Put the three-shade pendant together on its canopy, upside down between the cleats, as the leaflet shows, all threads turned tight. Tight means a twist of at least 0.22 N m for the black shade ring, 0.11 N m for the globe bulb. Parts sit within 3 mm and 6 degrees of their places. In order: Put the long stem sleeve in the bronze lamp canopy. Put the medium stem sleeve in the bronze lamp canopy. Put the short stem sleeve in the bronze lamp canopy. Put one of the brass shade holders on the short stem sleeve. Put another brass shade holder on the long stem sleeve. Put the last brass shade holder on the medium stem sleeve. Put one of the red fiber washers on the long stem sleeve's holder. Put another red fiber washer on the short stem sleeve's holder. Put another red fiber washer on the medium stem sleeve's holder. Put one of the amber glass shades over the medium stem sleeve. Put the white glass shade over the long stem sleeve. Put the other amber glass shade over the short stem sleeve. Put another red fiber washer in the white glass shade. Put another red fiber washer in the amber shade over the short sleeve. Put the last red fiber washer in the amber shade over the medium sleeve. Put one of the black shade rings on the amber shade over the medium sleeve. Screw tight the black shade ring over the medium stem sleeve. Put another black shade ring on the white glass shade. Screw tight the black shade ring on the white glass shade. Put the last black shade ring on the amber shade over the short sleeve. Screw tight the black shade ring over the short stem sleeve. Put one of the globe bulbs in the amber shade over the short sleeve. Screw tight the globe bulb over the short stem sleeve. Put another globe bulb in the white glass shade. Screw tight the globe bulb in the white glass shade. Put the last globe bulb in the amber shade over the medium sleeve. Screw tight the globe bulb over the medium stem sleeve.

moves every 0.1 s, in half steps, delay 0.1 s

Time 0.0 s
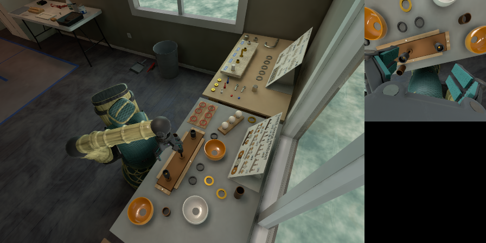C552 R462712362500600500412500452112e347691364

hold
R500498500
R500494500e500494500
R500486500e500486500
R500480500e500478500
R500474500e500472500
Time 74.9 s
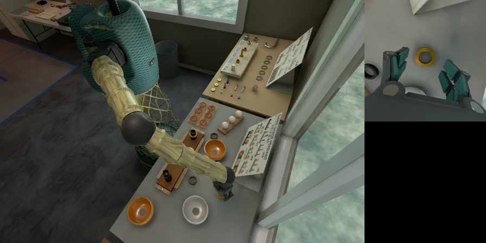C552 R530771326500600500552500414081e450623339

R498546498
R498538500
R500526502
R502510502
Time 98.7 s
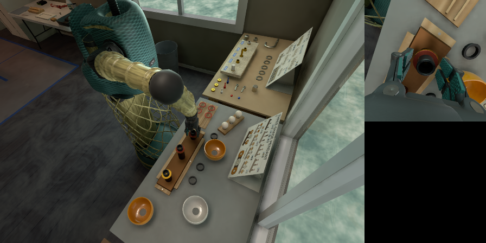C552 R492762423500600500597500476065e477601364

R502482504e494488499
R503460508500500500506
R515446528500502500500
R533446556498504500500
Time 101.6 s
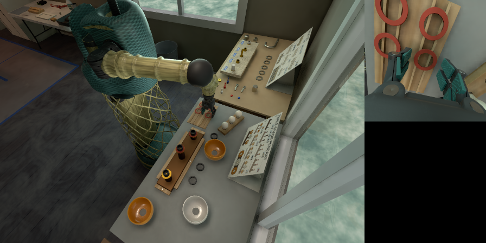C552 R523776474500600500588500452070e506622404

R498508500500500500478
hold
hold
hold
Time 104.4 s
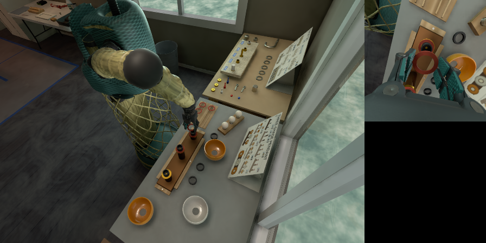C552 R489738417501600500593500463054e461578359

R433478385498492502500
R433486385498492502500e403464464
R431492385498492502500
R431498383498492502500
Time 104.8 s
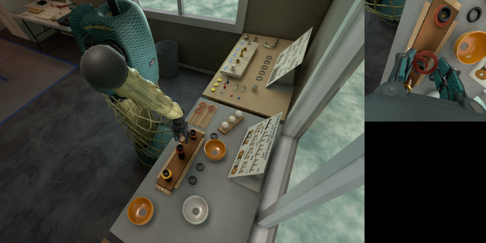C552 R474733393501600501595500468054e438568350

R433504385498492502500e429478485
R433512385498492502500
R435520387
R442536398498496500500
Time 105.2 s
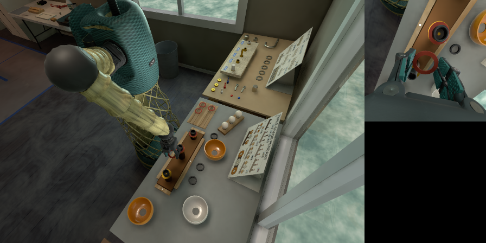C552 R460734368501600501597500474054e422564346

R452546417e477534472
R469548445e485542470
R487540473e494540477
R495524491e497526486
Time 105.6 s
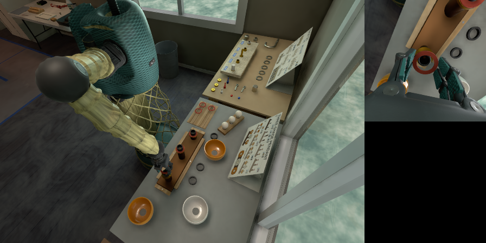C552 R450743351501600501597499476054e417569341

Re497510494
R502498502
hold
hold
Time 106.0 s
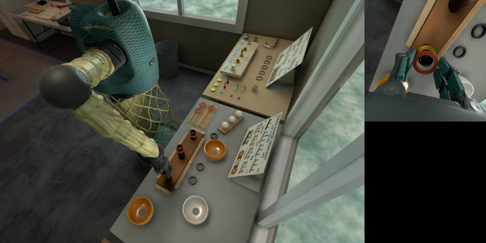C552 R449746350501600500597499476054e417573339

hold
R502498502
hold
hold
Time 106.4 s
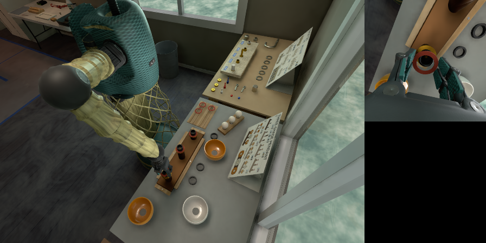C552 R449746350501600500597499476054e417573339

hold
hold
R502502502
R504506504
R502508502
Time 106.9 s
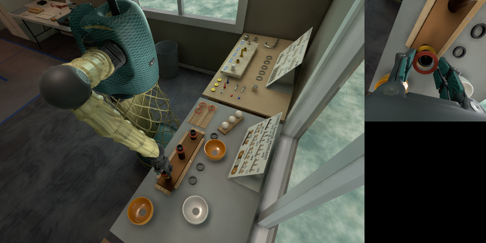C552 R449746350501600500597499476054e417573339

R500510500
R500510500500510500500
R500510502500524500500
R500508500500534500500
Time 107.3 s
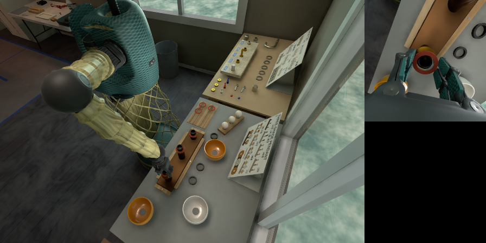C552 R450748350501600500596499473054e417575338

R500508500500536500500e458526480
R500508500500528500500e468524483
R500510502
R502510502
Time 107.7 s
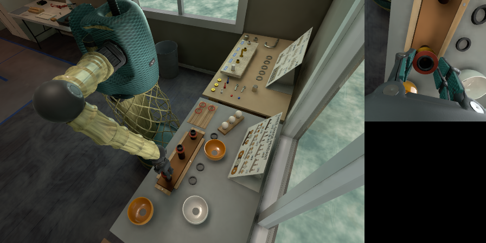C552 R450751350500600500587500451054e409580334

R500512502
R500512502
R500512500
R500510500
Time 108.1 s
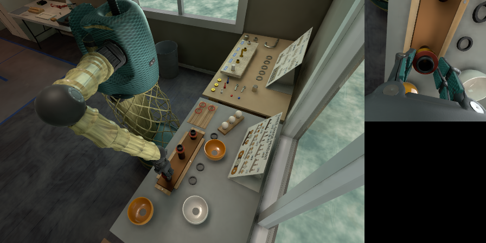C552 R450753350500600500587500450054e410583333

R500508502
hold
hold
hold
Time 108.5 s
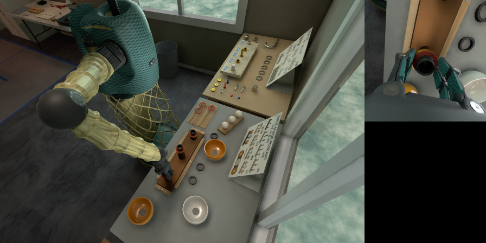C552 R450755350500600500587500450054e410585332

hold
R502500500500500500510
hold
R500498502
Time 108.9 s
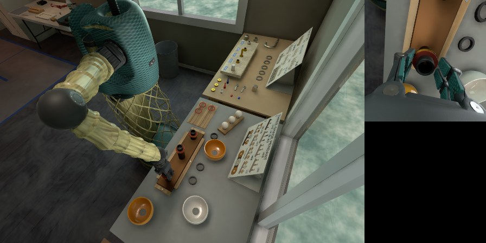C552 R450755350500600500587500450064e410585332

hold
hold
R500480500
R498456498500502500500
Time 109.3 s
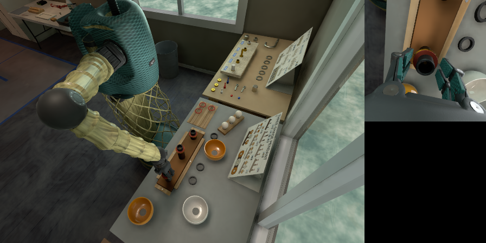C552 R449755350500600500587500450065e410585332

R485438488500510500500e478438524
R466432475500522500472e451434523
R450448455500546500500e432452513
R438474441500572502500e423478502
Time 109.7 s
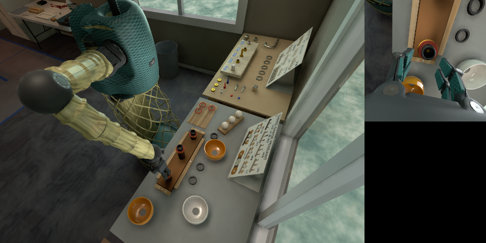C552 R445742346501600500580499440055e404573336

R432498437500588502500e430498495
R434510439500594500500e442506494
R436518441500594500500e455514491
R434526441500594502500e463520488
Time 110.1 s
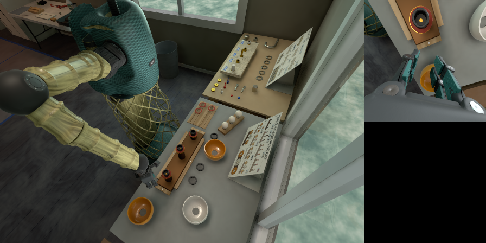C552 R431742333501600500528500404037e389571336

R437538443500578502500e471532485
R445554448500556500500e480544480
R461554464500532500500e494544481
R482542482e506536484
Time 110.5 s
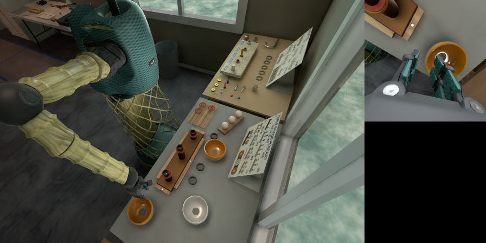C552 R418751322500600500477500403037e381578332

R494524497498502500500e511520491
hold
hold
hold
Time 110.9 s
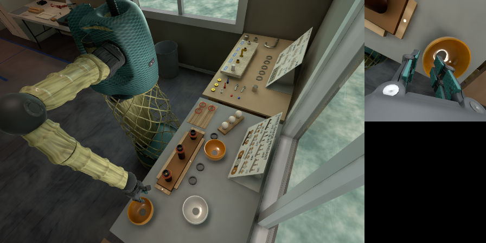C552 R417756320500600500474500403037e382583330

hold
hold
hold
R500500504
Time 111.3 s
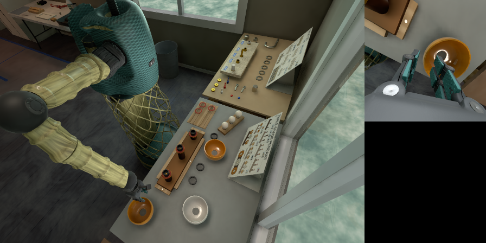C552 R417755320500600500474500403037e383582331

R500502502
hold
hold
hold
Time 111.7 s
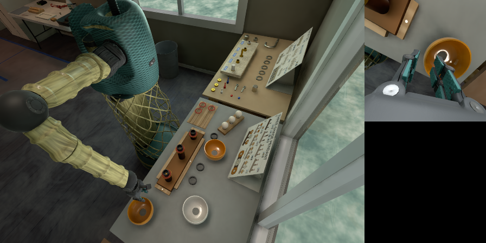C552 R417756321500600500474500403037e382583330

R500518502
R500540502500500502500
R502556500e508556481
R502560500e502562480
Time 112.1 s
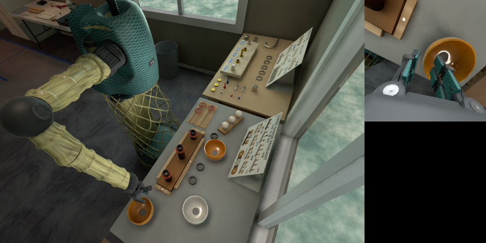C552 R417762320499600500474500403037e384587329

R498552500
R498536500
R502516500
R502502502500500500464
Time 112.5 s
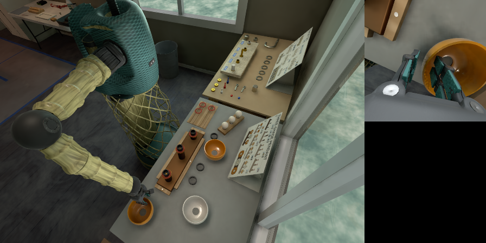C552 R417772320499600500474500403037e385597325

R502496504
hold
hold
hold
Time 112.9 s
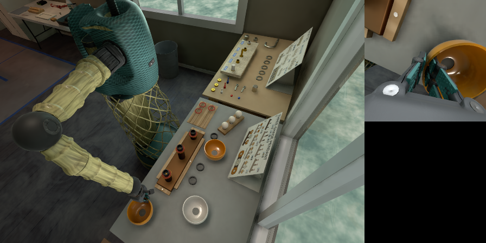C552 R417772320499600501474500403010e386597325

hold
hold
hold
hold
